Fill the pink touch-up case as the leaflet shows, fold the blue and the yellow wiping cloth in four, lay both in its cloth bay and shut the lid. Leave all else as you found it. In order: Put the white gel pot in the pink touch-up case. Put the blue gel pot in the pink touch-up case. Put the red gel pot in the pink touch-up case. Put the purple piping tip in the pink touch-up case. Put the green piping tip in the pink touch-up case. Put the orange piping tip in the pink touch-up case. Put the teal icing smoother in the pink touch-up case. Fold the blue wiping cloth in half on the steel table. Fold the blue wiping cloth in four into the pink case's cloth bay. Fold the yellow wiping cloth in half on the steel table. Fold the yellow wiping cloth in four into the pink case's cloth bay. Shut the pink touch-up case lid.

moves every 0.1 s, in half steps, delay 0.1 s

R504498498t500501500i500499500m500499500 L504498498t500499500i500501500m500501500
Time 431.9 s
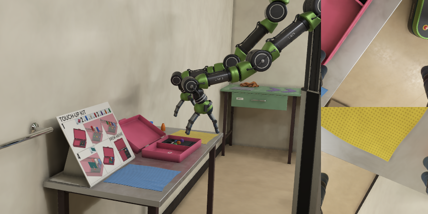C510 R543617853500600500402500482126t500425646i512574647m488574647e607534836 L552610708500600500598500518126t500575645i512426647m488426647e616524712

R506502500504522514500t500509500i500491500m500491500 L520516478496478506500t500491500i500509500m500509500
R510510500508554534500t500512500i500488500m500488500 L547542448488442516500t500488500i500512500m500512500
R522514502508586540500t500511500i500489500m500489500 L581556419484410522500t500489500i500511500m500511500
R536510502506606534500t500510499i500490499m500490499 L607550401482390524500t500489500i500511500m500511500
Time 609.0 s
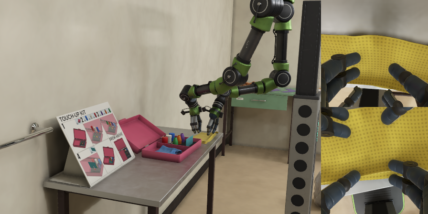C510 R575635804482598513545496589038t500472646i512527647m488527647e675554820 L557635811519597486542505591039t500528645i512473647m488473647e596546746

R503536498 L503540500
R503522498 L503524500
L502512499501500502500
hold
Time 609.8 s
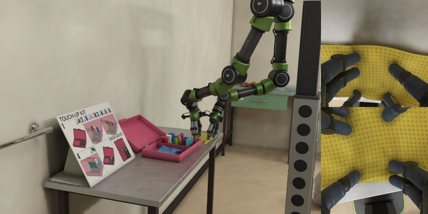C510 R575639804483598513545496589038t500472645i512527647m488527647e673554820 L557639812516598487542505591038t500528645i512473646m488473647e594545748

R503506500t500505500i500495500m500495500 Lt500496500i500504500m500505500
Rt500505500m500495500 Lt500495500
Rt500505500i500495500m500495500 Lt500494500i500504500m500505500
Rt500505500i500495500m500495500 L503504498t500495500i500504501m500505500
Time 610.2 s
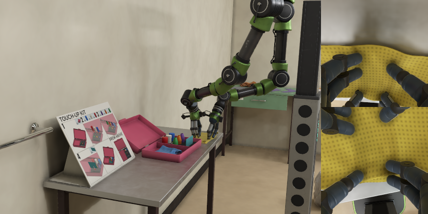C510 R575639804483598512545496589028t500477645i512522647m488523646e673554820 L557639812516598487542505591030t500523646i512476646m488477646e594545748

Rt500505500i500495500 Lt500495500m500505500
Rt500505500i500495500m500496500 Lt500495500i500504501m500505500
Rt500504500i500495500m500496500 Lt500495500i500504501m500505500
Rt500504500i500495500 Lt500495500i500504500m500505500
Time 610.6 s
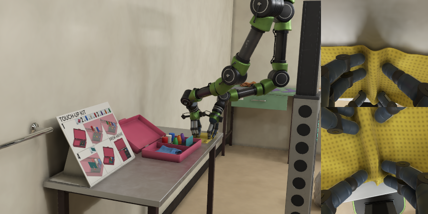C510 R575640804483598513545496589017t500483645i512516647m488518646e673554819 L557639812516598487542505591019t500517646i512480646m488483647e595545748

Rt500504500i500495500m500497501 Lt500495500i500504500m500505500
Rt500504500i500495500m500497501 Lt500495500i500504501m500505500
Rt500504500i500495500m500497501 Lt500495500m500505500
Rt500504500i500495500m500497501 Lt500495500i500503501m500505500
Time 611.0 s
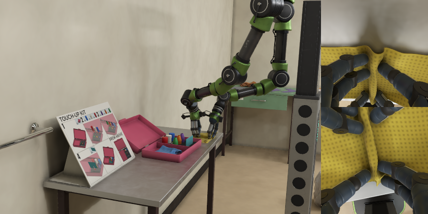C510 R575639804483598513545496589007t500488645i512511647m488514646e673554819 L557639812516598487542505591008t500512646i512484646m488489647e595545748

Rt500504500i500495500m500496501 Lt500494500i500499501m500505500
Rt500505500i500494500 Lt500494499m500506499
Rt500505500i500494499m500496500 Lt500498499m500507499
Rt500506500i500493499m500501500 Lm500508499
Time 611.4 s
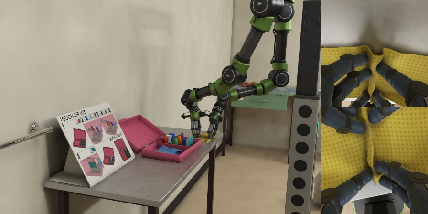C510 R575639804483598513545496589003t500490646i512507648m488512647e673554819 L557639812516598487542505591006t500510647i512483646m488491648e595545748

Rt500502499i500497499m500499500
Rt500511494i500490495m500492497 Lt500498499m500503499
Rt500520489i500482491m500484494 Lt500489495i500506498m500509495
Rt500527484i500476488m500479491 Lt500480490i500513495m500516491
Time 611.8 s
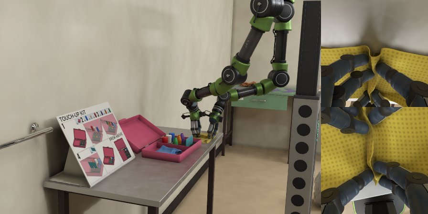C510 R575639804483598513545496589000t500492645i512507647m488509645e673554819 L557640812516598487542505591000t500508645i512487645m488494647e595545748

Ri500477488 L503504498t500474485i500518493m500522488
R504506499500500500500 Lt500476486
Lt500477486m500522488
hold
R503502498 L502498499
